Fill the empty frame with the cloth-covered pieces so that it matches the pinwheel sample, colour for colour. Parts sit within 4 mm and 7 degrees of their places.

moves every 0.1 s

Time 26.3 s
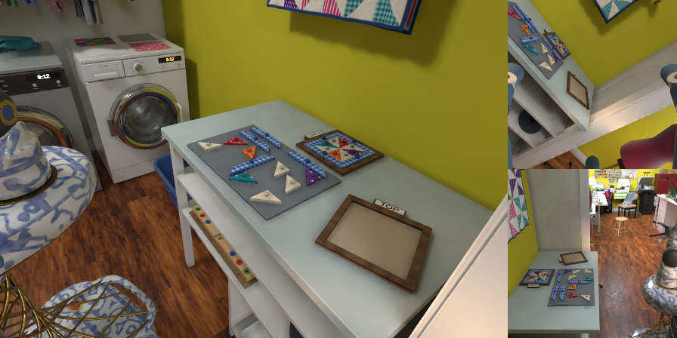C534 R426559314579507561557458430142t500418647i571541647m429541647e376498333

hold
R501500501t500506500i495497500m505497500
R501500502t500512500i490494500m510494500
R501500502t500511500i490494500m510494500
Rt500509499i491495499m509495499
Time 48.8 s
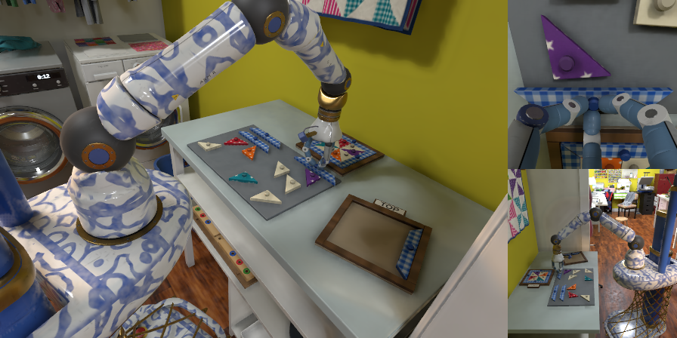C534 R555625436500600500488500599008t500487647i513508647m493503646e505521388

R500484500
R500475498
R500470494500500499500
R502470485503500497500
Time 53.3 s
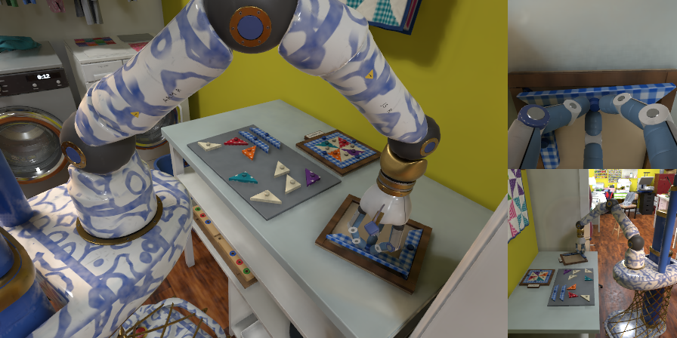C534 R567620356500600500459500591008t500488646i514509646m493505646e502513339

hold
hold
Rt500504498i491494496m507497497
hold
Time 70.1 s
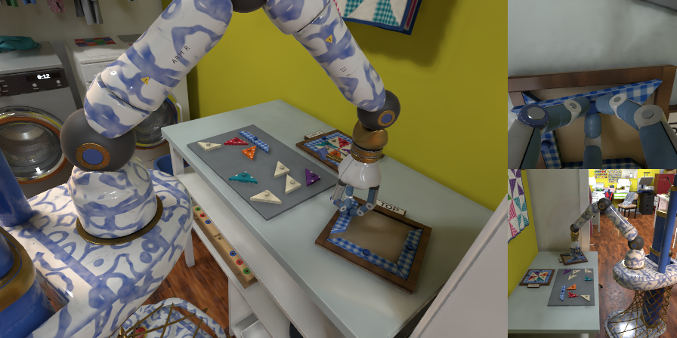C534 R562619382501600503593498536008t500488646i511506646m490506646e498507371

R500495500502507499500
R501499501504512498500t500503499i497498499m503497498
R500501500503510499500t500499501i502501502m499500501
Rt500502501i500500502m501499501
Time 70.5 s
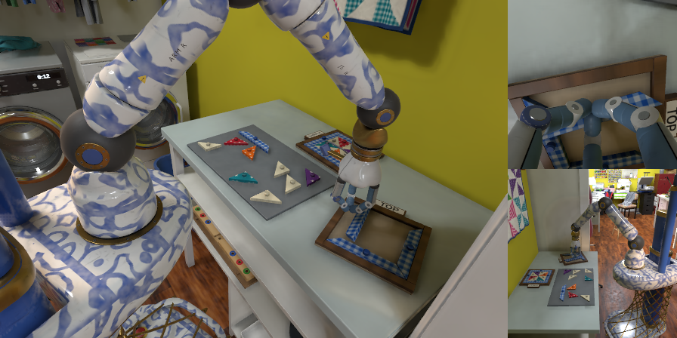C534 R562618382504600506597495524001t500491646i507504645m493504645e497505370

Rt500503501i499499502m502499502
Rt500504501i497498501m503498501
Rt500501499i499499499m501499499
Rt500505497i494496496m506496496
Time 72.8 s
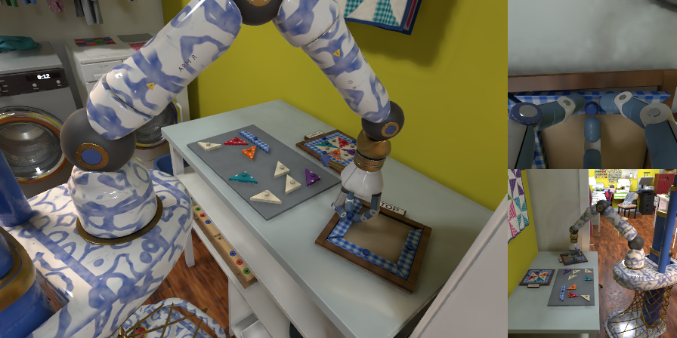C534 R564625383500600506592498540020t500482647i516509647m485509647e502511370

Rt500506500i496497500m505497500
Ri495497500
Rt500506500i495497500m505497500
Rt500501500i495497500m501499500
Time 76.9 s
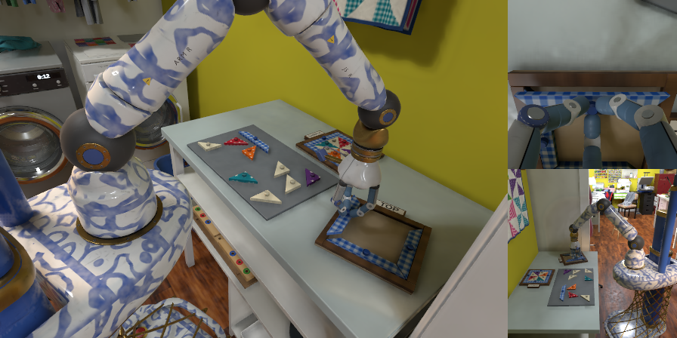C534 R562620381499600500591501542009t500488647i511506646m489506647e499508372

hold
Ri495497497
hold
R500500500501500500500
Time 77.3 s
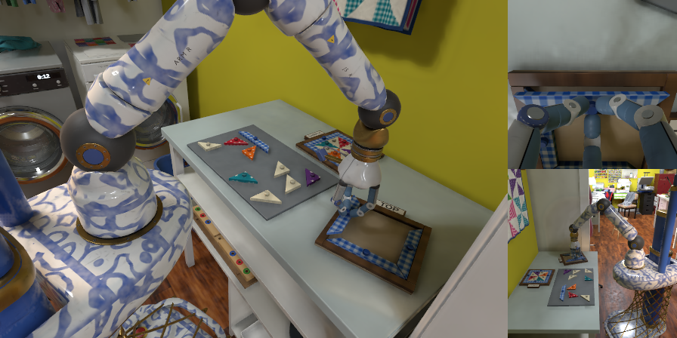C534 R562620381499600500591501542010t500487647i511506646m489506647e499508372

R501502500502500499500
R502504500503500498500
R502505500
R501505501502499499500
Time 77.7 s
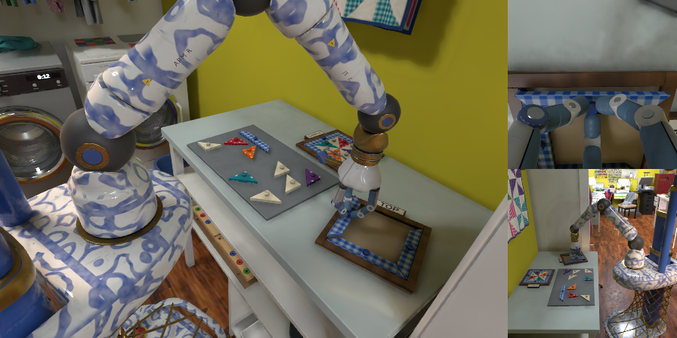C534 R562621381501600503591498542010t500487647i511506646m489506647e500508370

R501505501
R500506500
R499506499
R499506499
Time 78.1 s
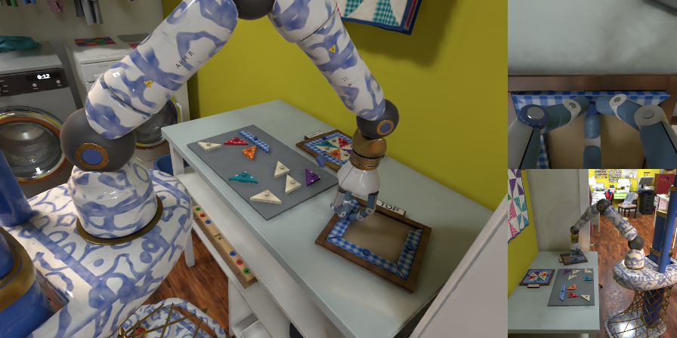C534 R562624382501600504590497543010t500487647i511506646m489506647e501509370

R499504499
R499503500
hold
R500501500
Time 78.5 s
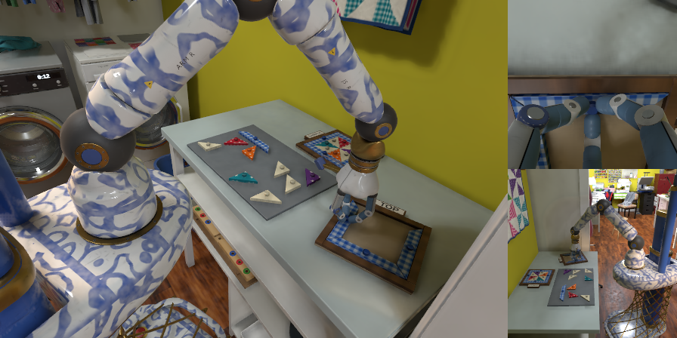C534 R562625381502600504590497543010t500488647i511507646m489506647e501509370

hold
Rt500505498i495496497m506497497
Rt500504499i496497498m505497498
Rt500501499i498499499m501499499
Rt500499500i501500500m499500500
Rt500498500i501501500m499501500
Rt500498500i502501500m498501500
Rt500497500i502501500m497502500
Rt500495500i503502500m496502500
Rt500494501
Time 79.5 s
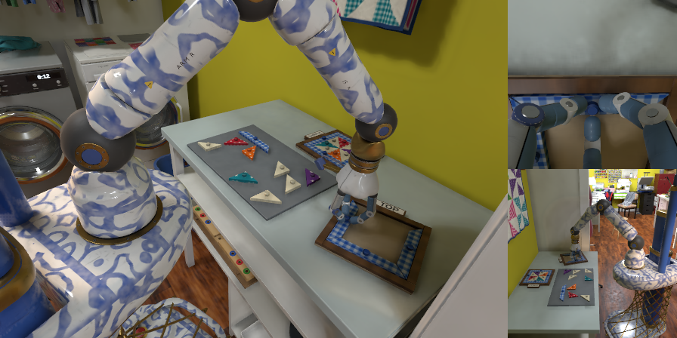C534 R562626381501600504590497543017t500484646i515508647m485509647e501509370

Rt500494501
hold
Rt500496501
R500494500
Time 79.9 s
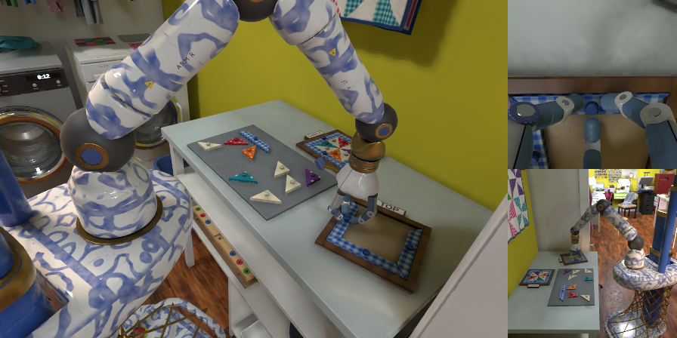C534 R562625381501600504590497543022t500481646i516509647m484509647e501509370

R499488501
R497481504t500501500
R494478510500500498500t500502500
R488478520501497493500t500502500
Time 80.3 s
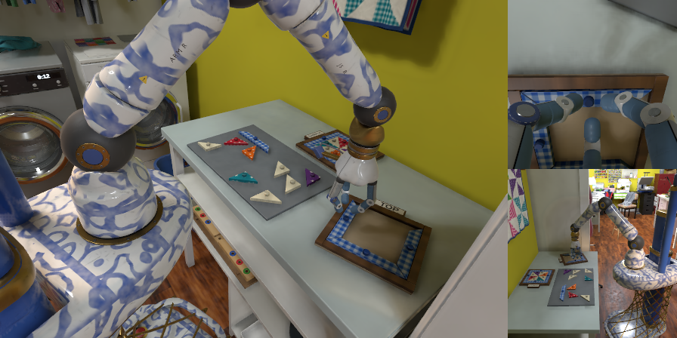C534 R560618384504600504590495543022t500481647i516509647m484509647e497505370

R483480529503494487500
R476483539505489481500
R471487547506485477500
R469491552506481476500
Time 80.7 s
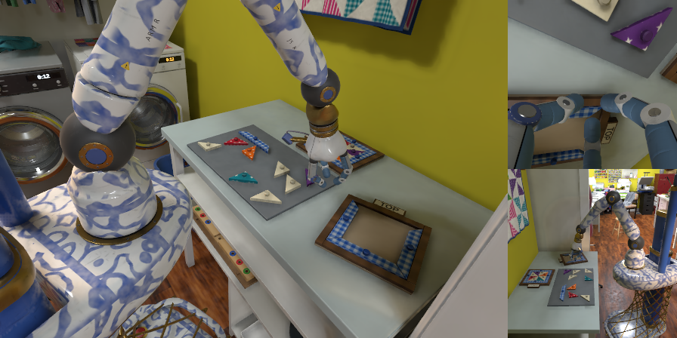C534 R550611402531594515575467557021t500481647i516509647m484509647e481494372

R468495554507479476500
R468498553506479481500
R469499553504479486500
R470500555501479491500
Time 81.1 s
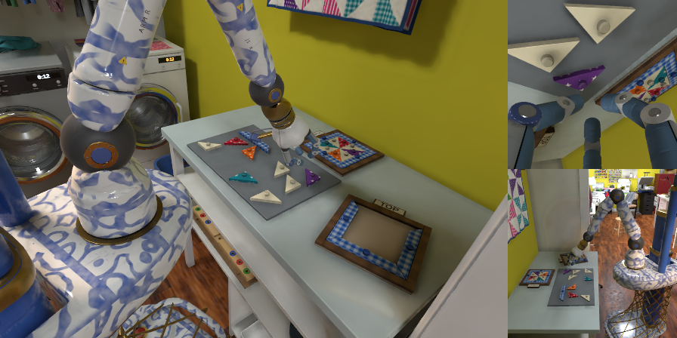C534 R537610425546582533544447572021t500481647i516509647m484509647e473491376

R470501555498479495500
R470501554496479498500
R471500553495480500500
R471501554490480504500
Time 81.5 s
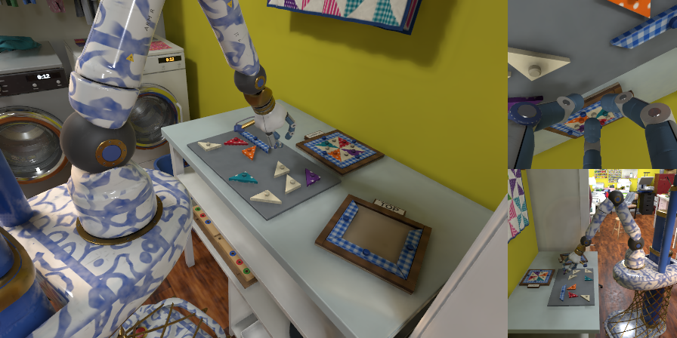C534 R524610447537584540519451585021t500481647i516509647m484509647e469492385

R472502554485479508500
R474505551481479511500
R478508545478481512500
R482512538478484513500
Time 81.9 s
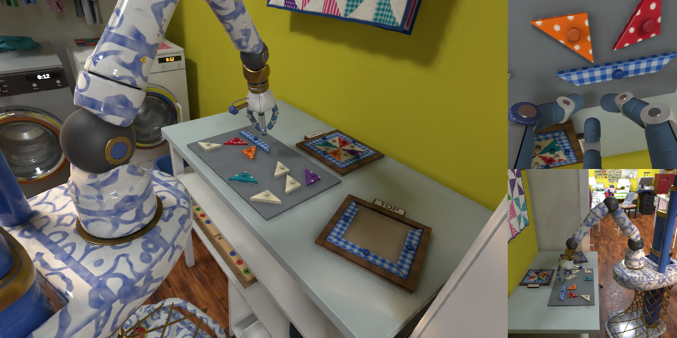C534 R512613467513597520497480598021t500481647i516509647m484509647e469499400

R485515530479488513500
R490515520484492510500
R493513513490495506500
R496509506496498503500
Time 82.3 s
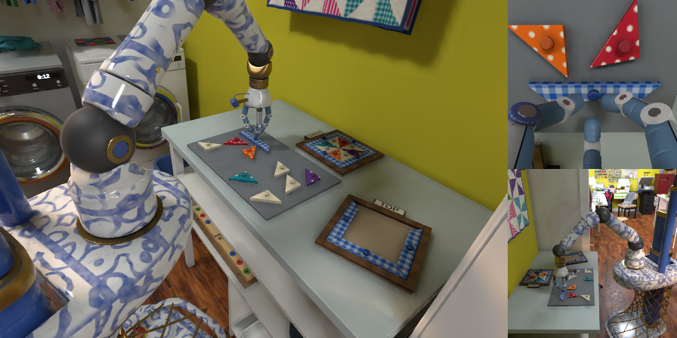C534 R508619475500600500487500599021t500481647i516509647m484509647e475513414

R499505502
hold
R501500500
R501500500500500500500
hold
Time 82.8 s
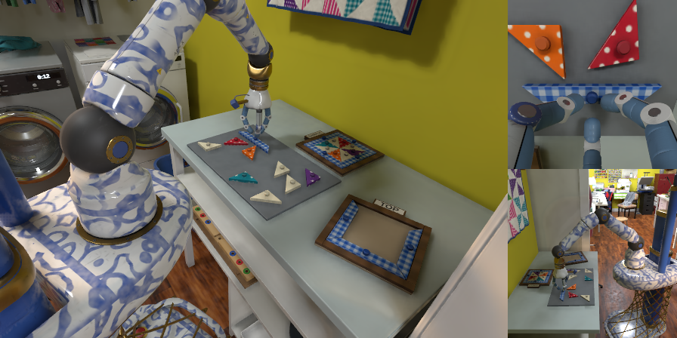C534 R508620475499600500487500599021t500481647i516509647m484509647e476514415

hold
R499503499
R499506498
R499509499500500499500
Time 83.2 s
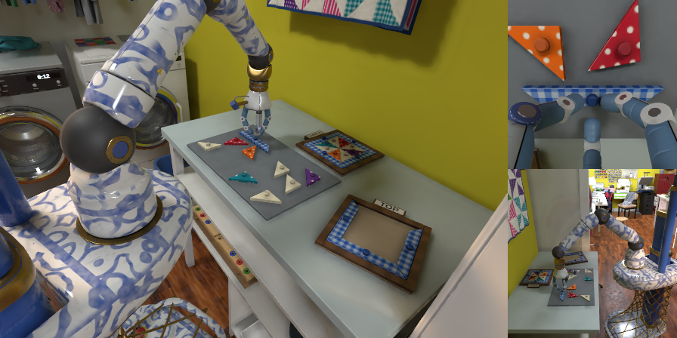C534 R508622475499600500487500599021t500481647i516509647m484509647e476515415

R499509499
R499508500
R500505500
R500503500
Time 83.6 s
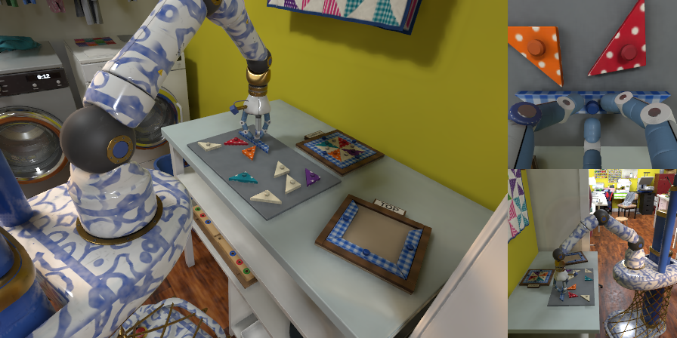C534 R507625475500600500487500599021t500481647i516509647m484509647e476516416

hold
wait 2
Rt500505500i496497500m505497500
hold
R500500500t500505500i496497500m505497500
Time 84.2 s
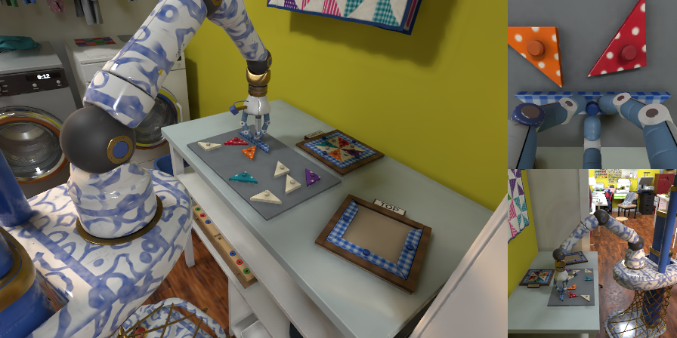C534 R507625475500600500487500599017t500484647i514508647m486508647e476516416

Rt500505500i496497500m506497499
Rt500505500i496497500m502499499
Rt500503498i496498498m505497497
Rt500505496i493496495m509495495
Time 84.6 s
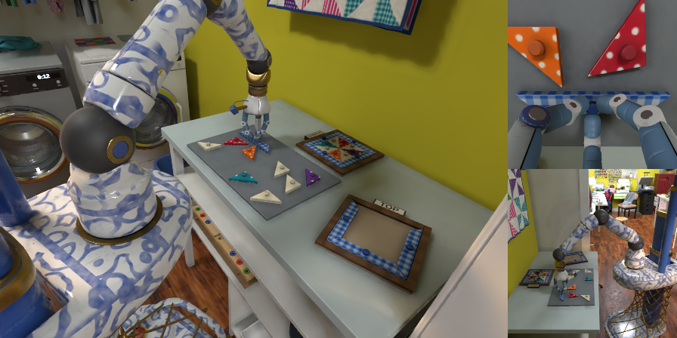C534 R507625475500600500487500599010t500487648i511507647m488507647e476516416

Ri493496495
Rm508496496
hold
hold
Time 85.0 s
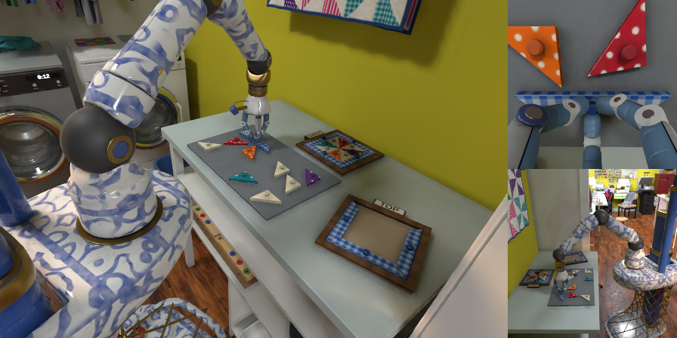C534 R507625475500600500487500599009t500487646i511506646m489506647e476516416

R500492500
R500482499
R501474499
R502470497
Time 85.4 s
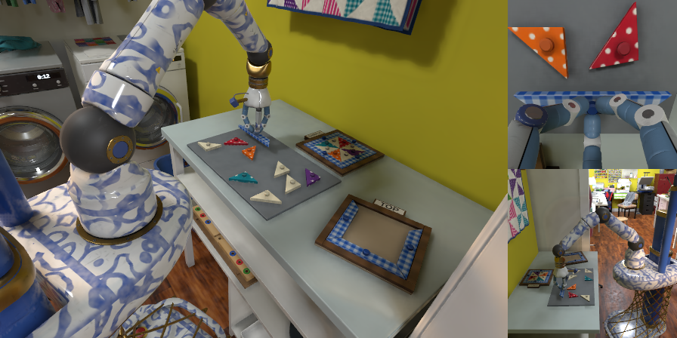C534 R508617474500600500487500599009t500487646i511506646m489506647e475513414

R506470493503502498500
R511473487506504495500
R517477479510510491500
R521482473515516487500
